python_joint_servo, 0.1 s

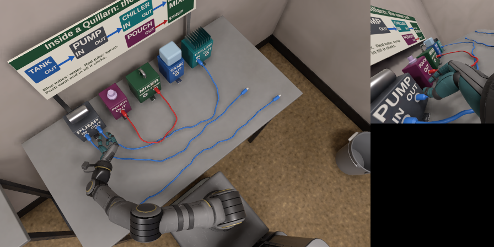R joints -66 63 -32 85 120 -62 37, 565 183 88, 96 -11 -25, -12 -99 0, 9, tips 13 24 104, 13 55 105, 5 37 63. Torso joints 513. Base. Camera 110 151 1139, 27 -23 -94, -62 -79 2
arm.servo_j([-1.156, 1.105, -0.562, 1.482, 2.099, -1.082, 0.647])
arm.gripper.move(0.009)
arm.move_thumb(0.013, 0.024, 0.104)
arm.move_index(0.013, 0.055, 0.105)
arm.move_middle(0.005, 0.037, 0.063)
torso.move(0.513)
base.move(0.000, 0.000, 0.000)

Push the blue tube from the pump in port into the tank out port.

arm.servo_j([-1.140, 0.992, -0.599, 1.661, 2.153, -1.077, 0.635])
arm.move_index(0.012, 0.055, 0.105)
